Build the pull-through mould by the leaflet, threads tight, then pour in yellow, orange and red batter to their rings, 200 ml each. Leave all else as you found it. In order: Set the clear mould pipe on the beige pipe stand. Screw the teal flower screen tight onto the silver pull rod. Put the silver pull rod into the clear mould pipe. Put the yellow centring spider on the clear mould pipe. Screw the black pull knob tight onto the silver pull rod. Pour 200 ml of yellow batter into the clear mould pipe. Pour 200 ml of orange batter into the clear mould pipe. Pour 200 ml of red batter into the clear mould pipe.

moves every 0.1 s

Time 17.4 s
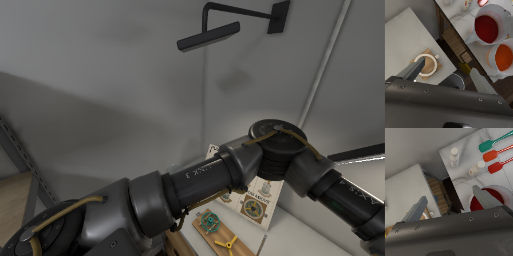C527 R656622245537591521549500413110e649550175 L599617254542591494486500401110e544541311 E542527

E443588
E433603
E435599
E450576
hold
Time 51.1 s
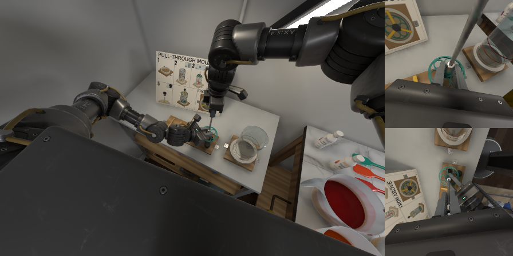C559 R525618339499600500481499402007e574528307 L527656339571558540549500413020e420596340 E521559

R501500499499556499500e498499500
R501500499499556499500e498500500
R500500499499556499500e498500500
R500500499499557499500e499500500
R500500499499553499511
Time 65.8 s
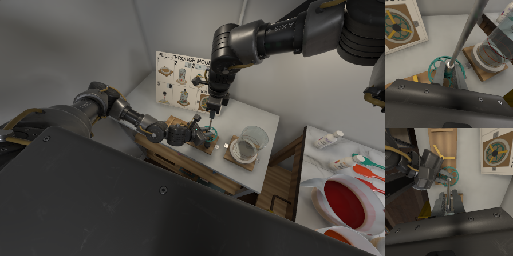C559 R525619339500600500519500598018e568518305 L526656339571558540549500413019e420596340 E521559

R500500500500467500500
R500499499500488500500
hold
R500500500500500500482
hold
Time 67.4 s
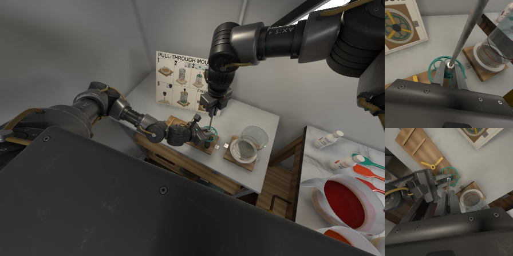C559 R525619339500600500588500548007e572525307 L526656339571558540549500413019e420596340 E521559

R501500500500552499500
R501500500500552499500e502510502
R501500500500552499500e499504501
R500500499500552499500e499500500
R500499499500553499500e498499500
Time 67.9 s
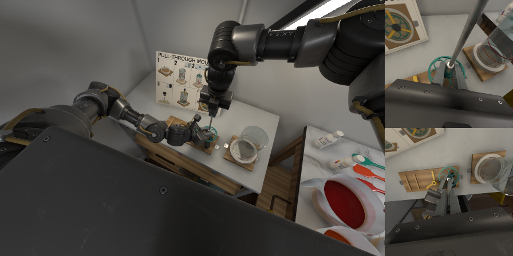C559 R525619339500600500590500456007e573529308 L526656339571558540549500413019e420596340 E521559

R500499499500552499500e496498500
R501500500499552499500e498499500
R501500500499552499500e498499500
R501500499500552499500e499499500
R500500499500553499500e498499500
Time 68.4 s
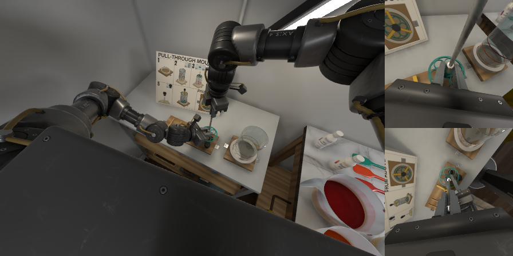C559 R525619339500600500517500401007e573529307 L526656339571558540549500413019e420596340 E521559

R500499499499553499500e499501500
R500499499499553500500e499500500
R499500499500549500500e500500500
R500500500500532500500
hold
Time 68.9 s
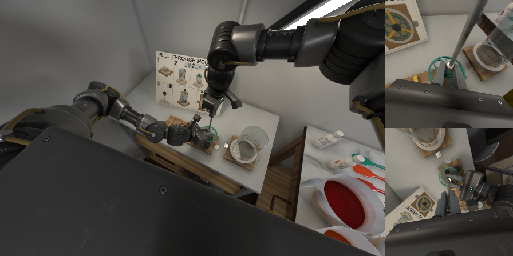C559 R525619339500600499438500422007e573529308 L526656339571558540549500413019e420596340 E521559

hold
hold
L500499500501500500526
hold
hold
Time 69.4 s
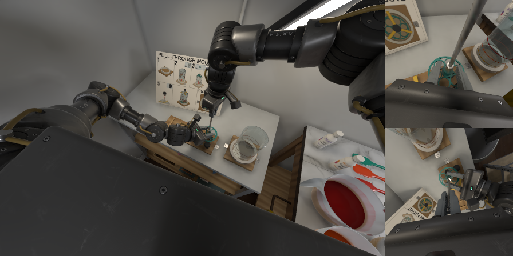C559 R525619339500600499436499423007e573529308 L526656339571558540549500413042e420596340 E521559

R500499499
hold
hold
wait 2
L492494495
L483486490
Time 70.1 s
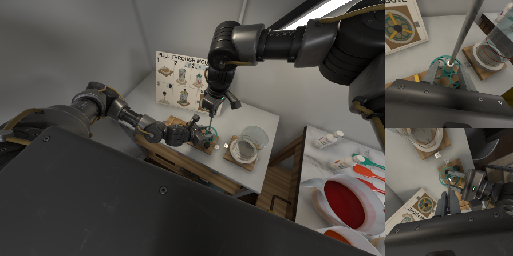C559 R525619339500600499436499423007e573529307 L524654338571558540549500413045e418596339 E521559

L472478485
L464473484499501501500
L460477497498505504500e462456506
R500498500 L460484513497510507500
R501489501 L461492525495513511500
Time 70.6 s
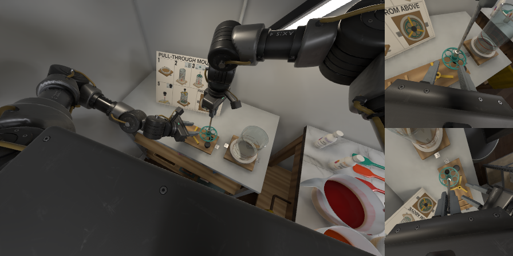C559 R525618339500600499436499423007e574529308 L505643338570564532540501409045e401579340 E521559

R501478501e500482496 L463497529494513512500
R500465500e497468492 L469499527495511511500
R500458498e497463489 L477499519496508508500
R501455497500496500500e500465488 L487499510498504505500
R504457497500491500500e503469488 L495499504
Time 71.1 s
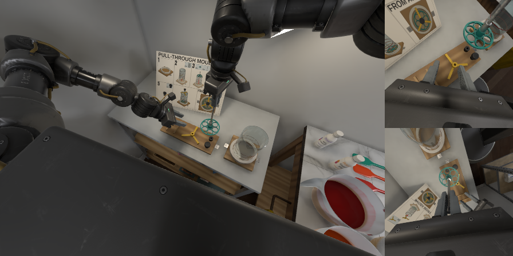C559 R526599338500600499439499421007e573514304 L493643347564575518527500404045e394559341 E521559

R508466497500486500500e506473488
R510475496500483500500
R511480496500482500500
R510483495500482500500
R511485495500481500500
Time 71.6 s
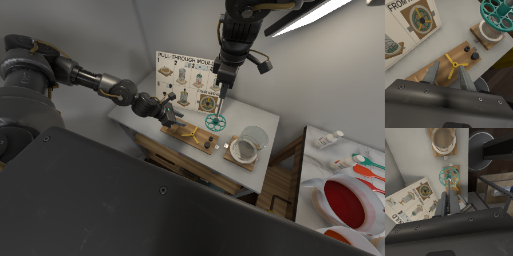C559 R530587336500600499467499406007e577503298 L493643348564575518527500404045e394558341 E521559

R513487494500481500500
R518488492500482500500
R523488489500483500500
R531492485500488500500
R538497482500493500500e537492484
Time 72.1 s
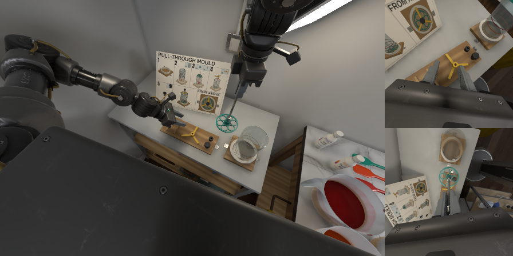C559 R543582330500600500495500400007e587497292 L493643348564575518527500404045e394558341 E521559

R542500480e540494482
R542501480e539497482
R540502481e538499481
R538502482
R532501485
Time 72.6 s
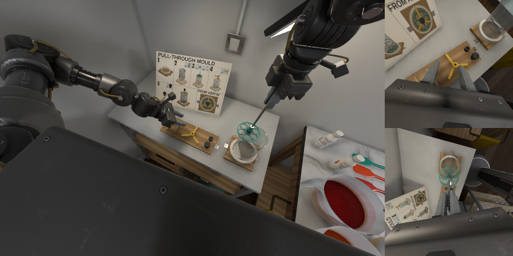C559 R564583321500600500496500400007e608495282 L493643348564575518527500404045e394558341 E521559

R524500488
R513500493
hold
hold
hold
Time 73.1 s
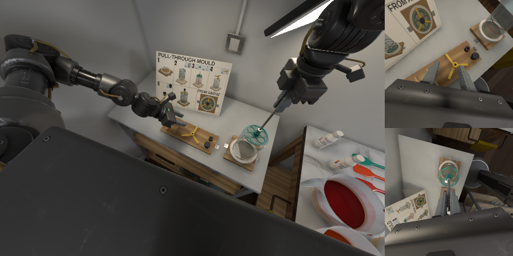C559 R569583318500600500496500400007e614496279 L493643348564575518527500404045e394558341 E521559

hold
hold
hold
hold
hold
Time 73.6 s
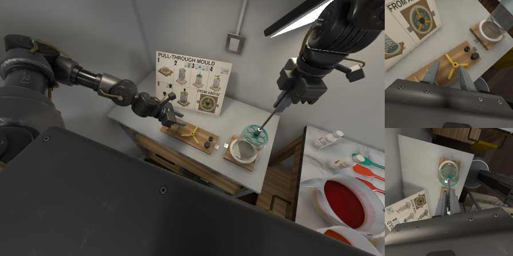C559 R569583318500600500496500400007e613496279 L493643348564575518527500404045e394558341 E521559

R500503501
R501507501
R502510500 L501500499
R501511500
R500512499
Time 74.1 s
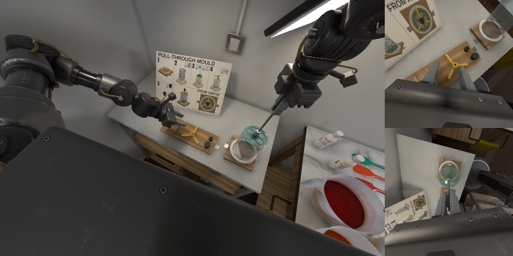C559 R569587318500600499496499400007e614498280 L493643347564575518527500404045e394558342 E521559

R500513499
R500517500
R500521500
R500526500e501514509
R500529500e500516510
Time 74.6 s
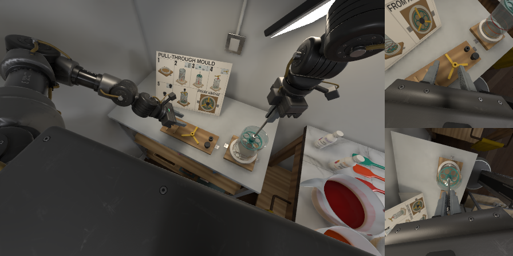C559 R569599319500600500496500400007e615505284 L493643347564575518527500404045e394558342 E521559

R500530500e501519510
R500531499e501521510
R500531499
R500531500
R500531500
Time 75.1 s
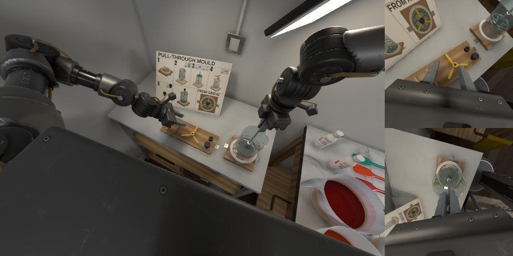C559 R569616319500600499496499400007e615516290 L493643347564575518527500404045e394558342 E521559

R500530499
R500526499
R500521499
R500512500
hold
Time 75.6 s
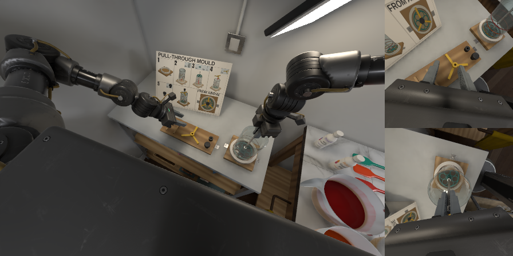C559 R569627318500600499496500400007e615526293 L493643347564575518527500404045e394558341 E521559

hold
hold
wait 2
R500502499
R500504499
R500505499
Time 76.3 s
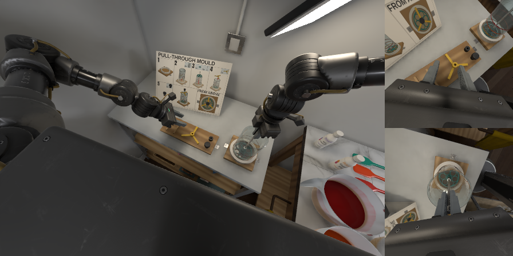C559 R569628318500600500496500400007e615527293 L493643347564575518527500404045e394558342 E521559

R500505499
R500506499
R500499500
hold
hold
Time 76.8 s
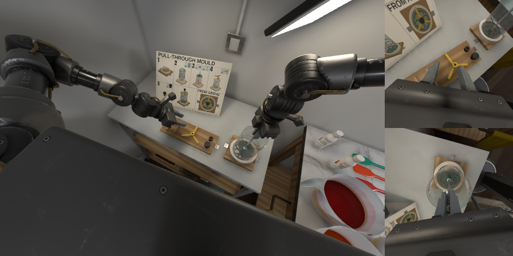C559 R569628318500600500496500400007e615527293 L493643347564575518527500404045e394558341 E521559

hold
hold
hold
R500500499500500500523
hold
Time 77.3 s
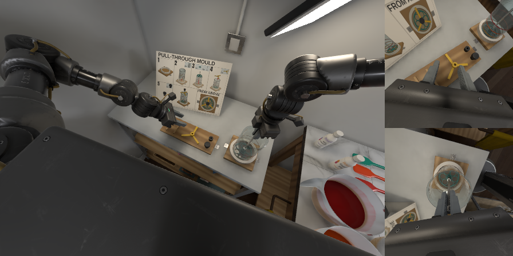C559 R569628318500600500496500400007e615527294 L493643347564575518527500404045e394558342 E521559

hold
hold
R500500500
hold
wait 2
R500489500 L502498498499496501500
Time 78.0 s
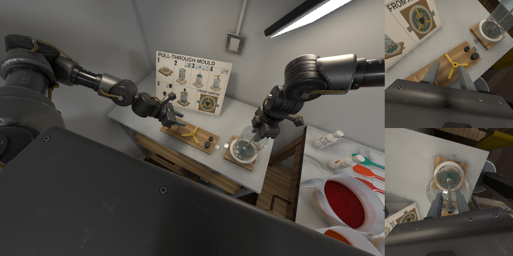C559 R569628318500600499496499400030e615527294 L493643347564575518527500404045e394558342 E521559

R500478500 L504497495498491503500
R500466500 L506496493497487504500
R502461499 L507495492497484504500
R506459497501497499500 L507494491497483505500
R512463494501492498500e506469482 L506495490497483506500
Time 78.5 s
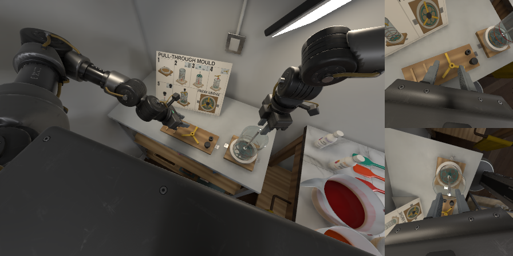C559 R570611318501600500498500400030e617515289 L496641344553580528549498413045e404556348 E521559

R520475490501488497500e508476482 L507495491497483505500
R526488487502485496500e514486482 L507497491497484505500e563480520
R528495485502483496500e517492482 L507499491496483506500e575481517
R528497486502482496500e517494481 L506503492497483506500e581483512
R529498486502482495500e517495481 L505512494498485505500e573495505
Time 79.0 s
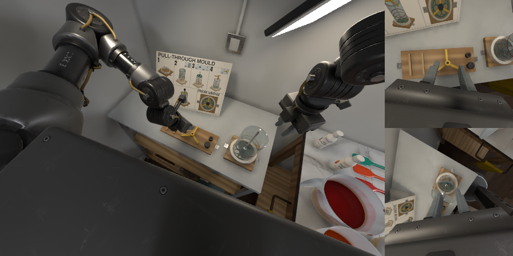C559 R582604311507600505525503403030e624507278 L499640339536586536573498432045e437547357 E521559

R528497485503483495500e518496480 L504521495498487505500e557512500
R526496485503483495500e519496478 L502530497498492503500e527527498
R526496486502483495500e519498477 L500535499
R526497486502483495500e519500476 L498532501
R526497486502482495500 L499525501
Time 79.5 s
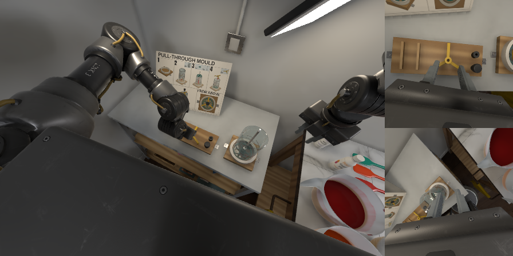C559 R597602304513598513555504416030e634506266 L501654338528588538581500441045e448560356 E521559

R527497486503482495500 L500513500
R528497485503483495500
R528497485502483496500
R526497486502484496500
R522497489502486496500
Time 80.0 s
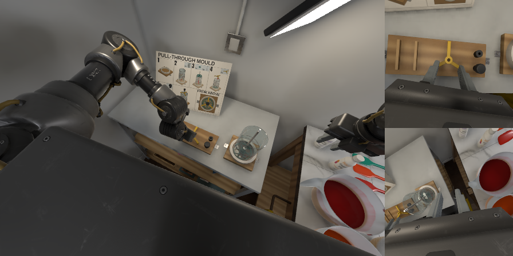C559 R611601296515596522579502438030e646509249 L500658338528588538581500441045e446563356 E521559

R516497492502489497500
R508498495501494498500
R503500498
hold
hold
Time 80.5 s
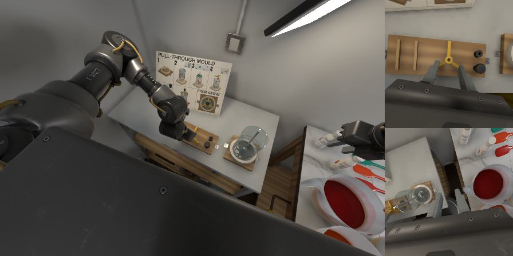C559 R616600294515596525585500447030e649512242 L501658338528588538581500441045e446563356 E521559

hold
L500500500
L501504502
L503511505
L505516507501500500500
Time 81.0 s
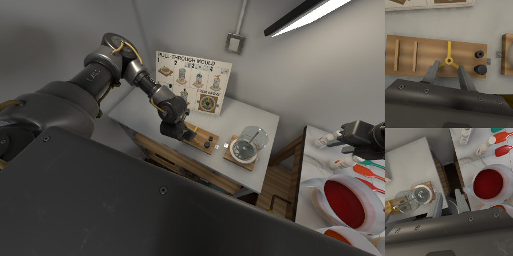C559 R616600294515596525585500447030e649512243 L501660339528588538581500441045e444565356 E521559

L506518508
L506516507
L504513506
L503509504
hold
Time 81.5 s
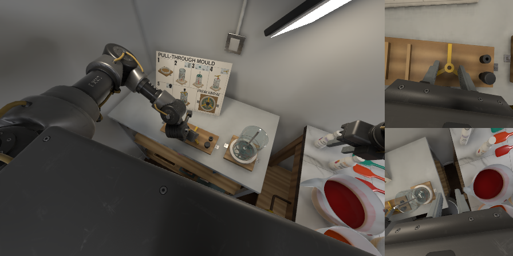C559 R616600294515596525584500447030e649512242 L504667343528588539581500441045e442571354 E521559

hold
hold
L500500500500500500460
L500500500500500500460
L500500500500500500460
L500500500500500500460
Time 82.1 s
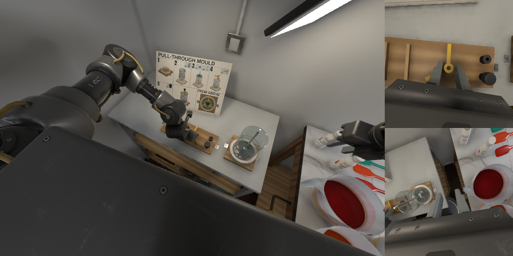C559 R616600294515596525584500447030e649512243 L504668343528588539581500441023e442572354 E521559

L500500500500500500470
hold
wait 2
R505501509502500499500e499499502 L500489500
R510502519504500497500 L500477500
R515503527505499496500 L502465500
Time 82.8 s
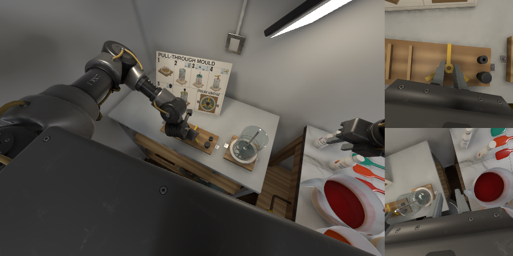C559 R618601298517595527584500446030e649512244 L504663343529587539581500441020e443568355 E521559

R519504532506499496500 L504459501e520461507
R517503529506499496500 L514457503
R513502522505500497500 L525457504
R507501512503500498500 L536462505
L543466506
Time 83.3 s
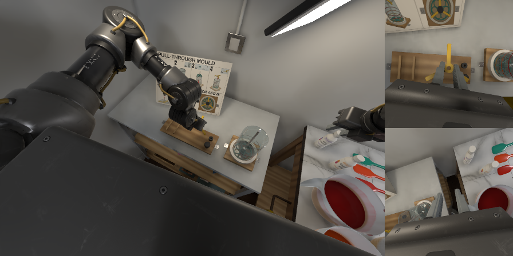C559 R625602310522591535585500447030e649516247 L513641344529588539581500441020e457548356 E521559

L546468506
L544467503e537468489
L539464494500499500500e537466486
L533461484
L524460473e533458479
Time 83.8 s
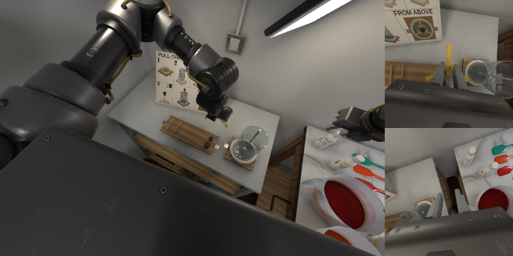C559 R625602311523591535585499447030e649516247 L535623343528588539581500442020e477531350 E521559

L516461466e532450473
L514464462e531455471
L517470463e531460467
L524481469e532469466
L532491476499499500500e532484469
